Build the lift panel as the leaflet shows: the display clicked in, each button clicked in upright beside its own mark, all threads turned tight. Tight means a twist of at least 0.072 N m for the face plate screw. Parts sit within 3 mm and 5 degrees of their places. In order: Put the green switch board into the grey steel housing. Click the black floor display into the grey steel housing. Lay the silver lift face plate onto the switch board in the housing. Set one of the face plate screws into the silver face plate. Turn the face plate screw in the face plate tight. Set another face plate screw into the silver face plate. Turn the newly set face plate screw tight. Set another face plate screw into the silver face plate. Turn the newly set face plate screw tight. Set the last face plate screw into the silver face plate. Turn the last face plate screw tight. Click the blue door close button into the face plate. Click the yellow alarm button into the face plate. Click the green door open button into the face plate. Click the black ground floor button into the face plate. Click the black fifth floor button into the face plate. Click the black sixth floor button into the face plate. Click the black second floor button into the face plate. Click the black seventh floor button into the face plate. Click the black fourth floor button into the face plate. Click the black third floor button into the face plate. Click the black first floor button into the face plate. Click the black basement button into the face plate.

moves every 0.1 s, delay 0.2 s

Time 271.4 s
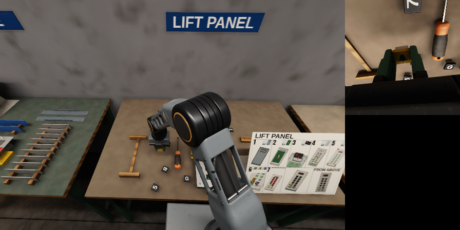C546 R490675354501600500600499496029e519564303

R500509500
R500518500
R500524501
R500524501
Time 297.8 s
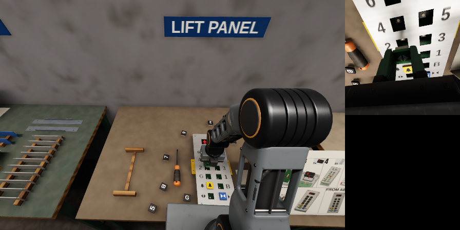C546 R548673332500600500600500495029e547549287

B455500502
B466500501
B480500501
hold
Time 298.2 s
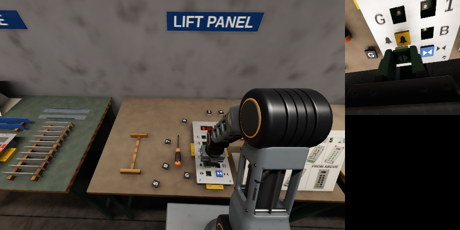C546 R548673332500600500600500495029e547549289

hold
hold
hold
hold
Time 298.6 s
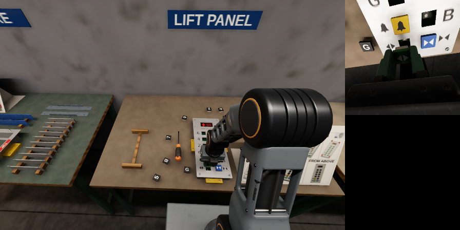C546 R548673332500600500600500495029e547549290

hold
R501506497
R502511495
R501508497
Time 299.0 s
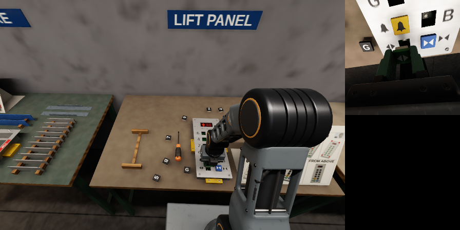C546 R548674332500600500600500495029e547549291

hold
hold
hold
R501505501
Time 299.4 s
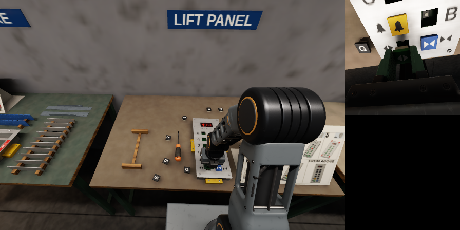C546 R548676330500600500600500495029e547550292

R502510501
R502511501
R501510501
R500509501
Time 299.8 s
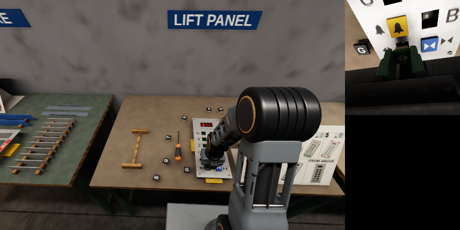C546 R549679330500600500600500495029e548552296

R500508500
R500506500
R500505500
R500505500
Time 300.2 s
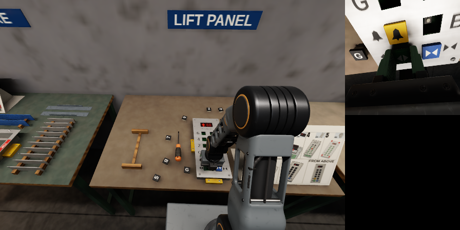C546 R549683331500600500600500495029e548554299

R500506500
hold
hold
R500503500500500500510
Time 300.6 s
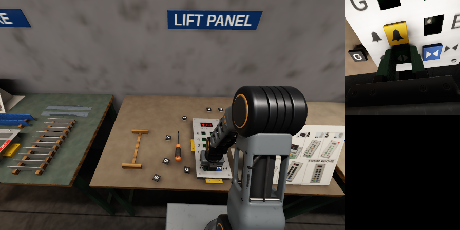C546 R549683331500600500600500495029e548554300

R500500500500500500507
hold
hold
R500499500
hold
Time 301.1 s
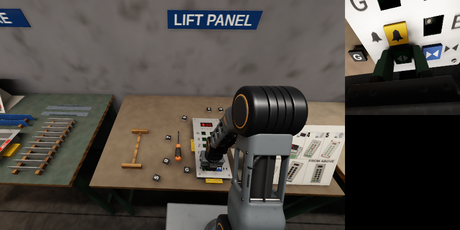C546 R549683331500600500600500495036e548554299

hold
hold
R500490499
R498482499
R487484500500502500500
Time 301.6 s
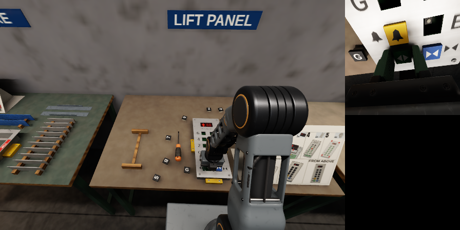C546 R549683331500600500600500495036e548553297

R473492501499504500510
R456499502499507500500
R447504502500508500500
R455505501500507501500
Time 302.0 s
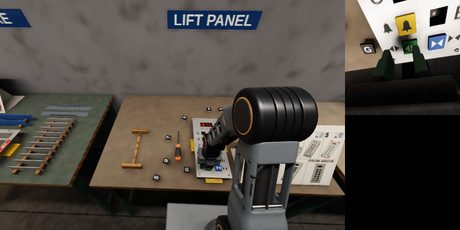C546 R541677331501600500600499491036e542551293

R469504501500505501500
R485502500
R495501500
hold
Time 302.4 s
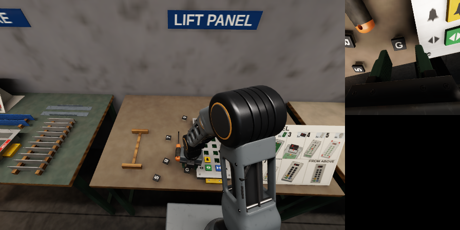C546 R524679332501600500598499482046e534553295

hold
R501512499500498500500
R501523499501497500500
R501524500
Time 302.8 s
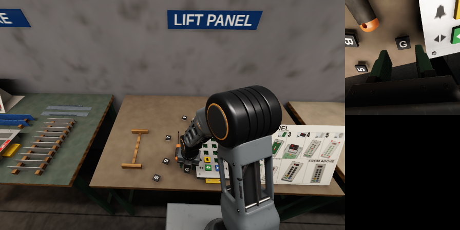C546 R523679332500600500598500482046e534554297

R501519499500499500500
R501512499
R500507500
R500503500
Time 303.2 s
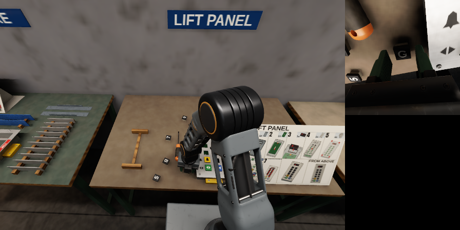C546 R524689331501600500599500485046e532559304

hold
R500500500
hold
R500500500500500500460
R500500500500500500460
R500500500500500500460
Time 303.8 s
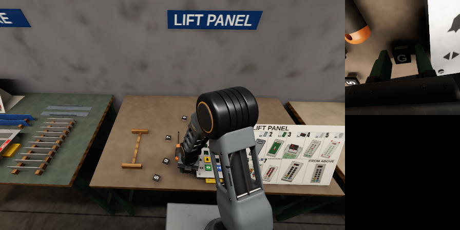C546 R524690331500600500599500485046e531560304

R500500500500500500460
hold
hold
R500498500
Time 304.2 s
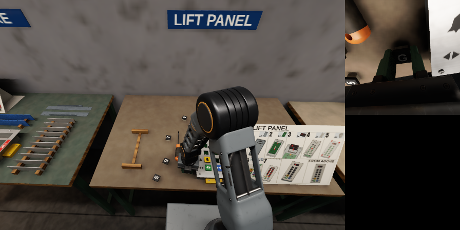C546 R524690331500600500599500485029e531560304

R500490500
R501481501
R506473504500499500500
R514470510500498500500
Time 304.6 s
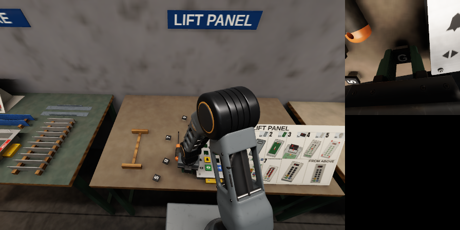C546 R524687331500600500599500485029e533557301

R527478521500497500500
R538490531499496500500
R543497535499496500500
R543499535500496499500
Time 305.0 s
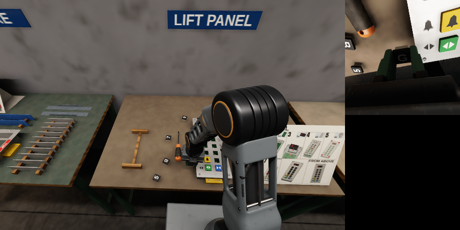C546 R532677338500600500599500489029e541553297

R534500527501497499500
R523501518501498499500
R511501509
R504500503500499500500
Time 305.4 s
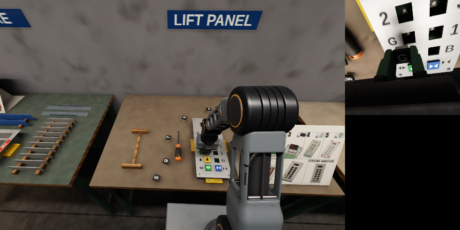C546 R548676350500600500600500494029e548557302

hold
hold
R499506500
R498512500500501500500
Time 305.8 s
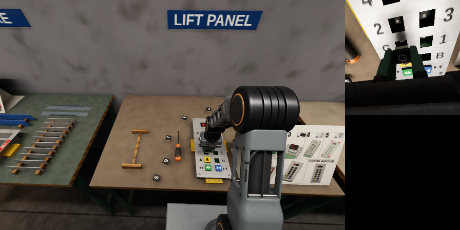C546 R550676352500600500600500495029e548557303

R499512500
R499510500
R500509500
R500508500
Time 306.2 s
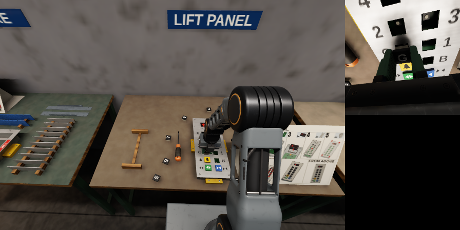C546 R550681352500600500600500494029e548559306

R500507500
R500505500
R500506500
R500507500
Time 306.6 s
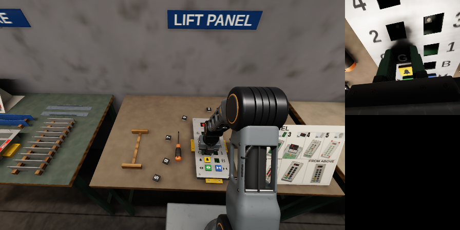C546 R550683352500600500600500494029e548561308

hold
hold
R499503500500500500510
R499500500500500500507
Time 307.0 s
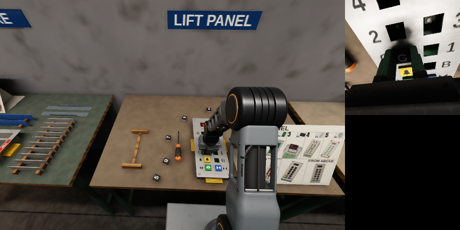C546 R550684352500600500600500494029e548561308

hold
hold
hold
hold
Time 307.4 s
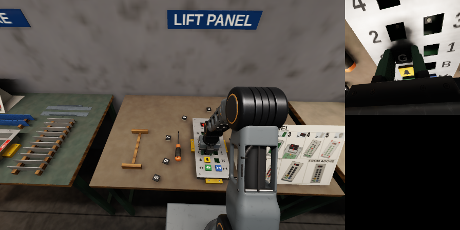C546 R550683352500600500600500494036e548561308

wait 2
R500489499
R498480498500499500500
R486482493500492500500
R471491487499485500510
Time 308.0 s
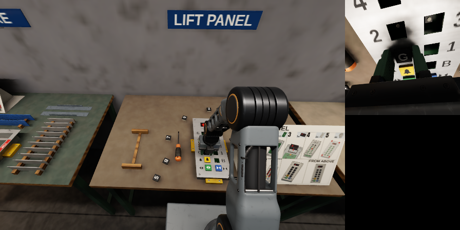C546 R549680352500600500600500494036e548558304

R456497480500477500500
R446501475500471500500
R440503472500469500500
R440503472500469500500
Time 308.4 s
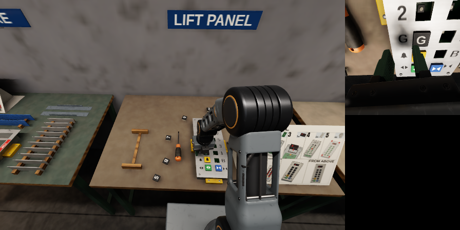C546 R535677345500600500598500521036e539555299

R441503473500469501500
R440503472499468501500
R440503472499468500500
R443502474500470500500
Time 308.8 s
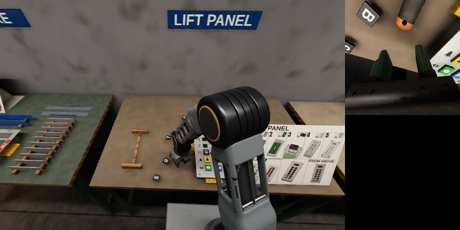C546 R509678333500600500577499563046e525555294

R455502479500477501500
R470502486499484501500
R486501494499492501500
R495500498
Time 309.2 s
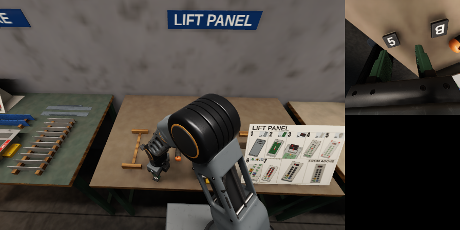C546 R488679324501600501547499588046e516556290

hold
hold
R501512499500498500500
R502523498500495500500
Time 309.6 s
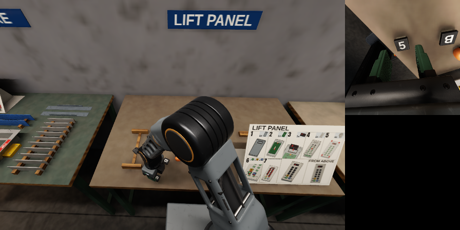C546 R485679322500600500543500590046e515557290

R502524498500496500500
R501519499
R501512500
R500507500
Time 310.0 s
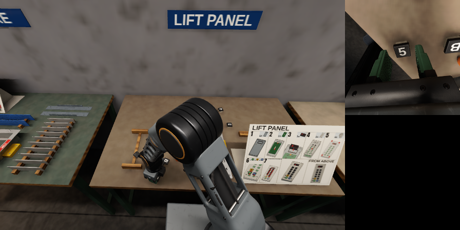C546 R486688322500600500539500592046e511562294

R500503500
hold
hold
R500500500500500500460
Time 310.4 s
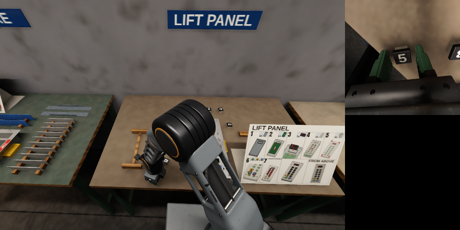C546 R486690322500600500539500592046e510563295

R500500500500500500460
R500500500500500500460
hold
R500500500500500500464
hold
R500498500
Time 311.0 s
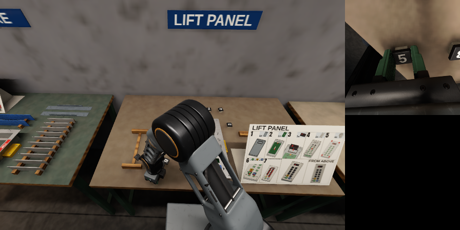C546 R486690322500600500539500592029e510563295

R500486500
R500474500
R501469500
R501471500
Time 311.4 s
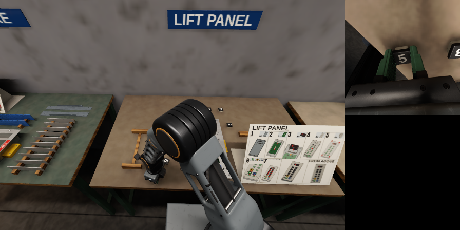C546 R486686322500600500539500592029e513559292

R500482500500500500500
hold
R500500500
hold
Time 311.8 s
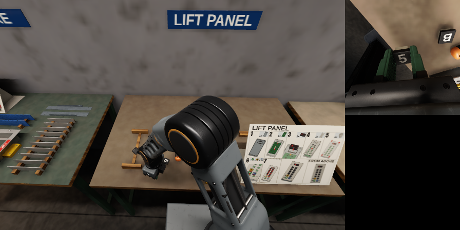C546 R485677322500600500539500592029e516555288

B501500500
B509500500
B523500499
B538500497
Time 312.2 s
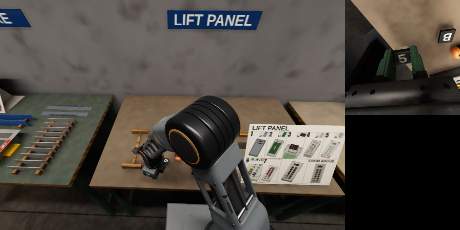C546 R486676322500600500539500592029e517555289

B549500496
B552500496
B548500497
B540500497
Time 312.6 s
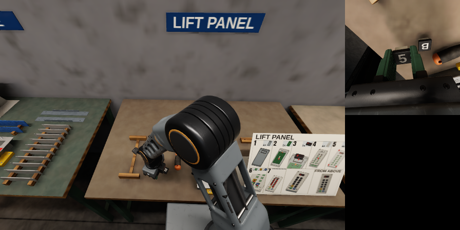C546 R486677322500600500539500592029e517555291

B526500498
hold
hold
hold
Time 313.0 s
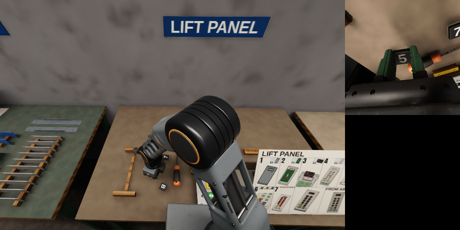C546 R486677321500600500539500592029e517555287

hold
hold
hold
R510500502500505500500
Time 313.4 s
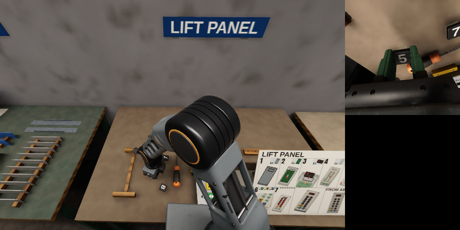C546 R486677322500600500539500592029e517555288

R523500506500510500500
R540500511500517500500
R553500514500524500500
R560500515500528500500
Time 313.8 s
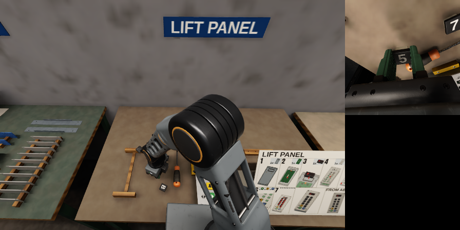C546 R492677323500600500548500588029e521553289

R560500516500528499500
R562500516500528499500
R561500516500527499500
R561500515500527499500
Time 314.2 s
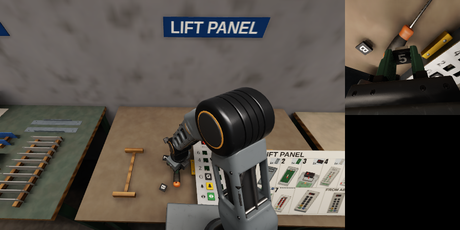C546 R518677330499600500580501561029e534552293

R561500515500528499500
R560499516500528499500
R557499515500526499500
R546500512500520499500
